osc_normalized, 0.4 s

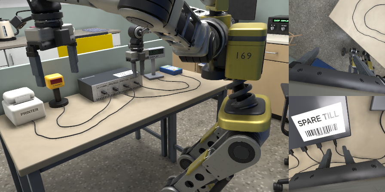R 433 -162 93, 0 0 -100, -45 -89 0, 35. L 353 441 275, 0 0 -100, 0 -100 0, 110. Base. Camera -106 884 443, 41 -83 -37, -91 -42 -5

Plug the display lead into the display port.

[-0.460, 0.086, 0.250, 0.000, 0.000, 0.000, 0.36, 0.000, 0.000, 0.000, 0.000, 0.000, 0.000, -1.00, 0.000, 0.000, 0.000]
